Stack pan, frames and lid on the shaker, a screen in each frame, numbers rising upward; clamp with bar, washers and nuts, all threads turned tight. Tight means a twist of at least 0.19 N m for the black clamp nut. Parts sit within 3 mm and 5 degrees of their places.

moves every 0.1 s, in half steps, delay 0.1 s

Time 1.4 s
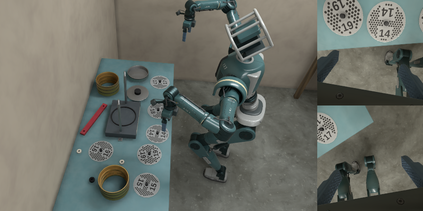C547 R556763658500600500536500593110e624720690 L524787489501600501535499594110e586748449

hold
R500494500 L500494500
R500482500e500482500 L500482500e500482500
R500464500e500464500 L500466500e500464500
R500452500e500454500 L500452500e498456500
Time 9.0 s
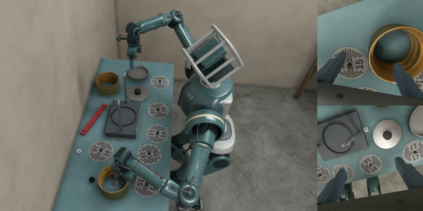C547 R474754568500600500517500599079e531708617 L474802407501600501416500554078e539757372

R521572582500530500460e547544552 L500542500500500500460
R521574584500530500460e549550550 L500522500500500502460
R519574584500530500461e548552544 L500508500500500500463
R519574582500530500500
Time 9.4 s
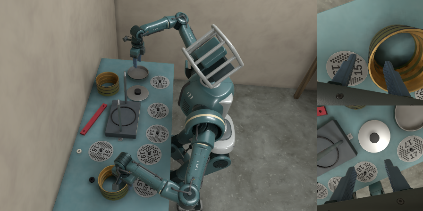C547 R478769586500600499538501593043e541718628 L474808407501600501416500554042e540758372

R521574582500530500500
R521574584502530500500e547568532
R519572584502530500500
R519574584500530500500
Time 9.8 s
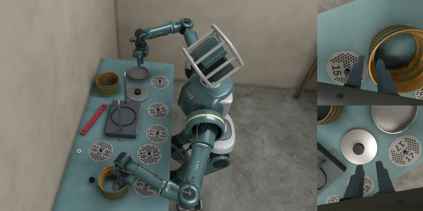C547 R483785604500600500557500582022e551731634 L474808407501600501416500554023e540758372

R519574582500530500500
R521574582502530500500
R519572582502528500500
R519572584500528500500
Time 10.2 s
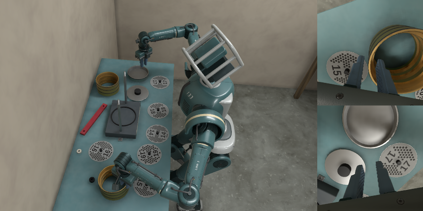C547 R487801621500600500574500568022e560740637 L474808407501600501416500554023e540758372

R519574582500530500500
R518574576500530500500
R517570568502526500500
R512558547502520500500
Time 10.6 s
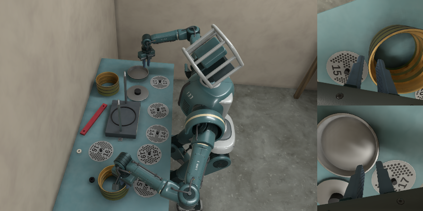C547 R491816638501600500586499551022e564744637 L474808407501600501416500554023e540758372

R506542527500514502500
R501522510
hold
hold
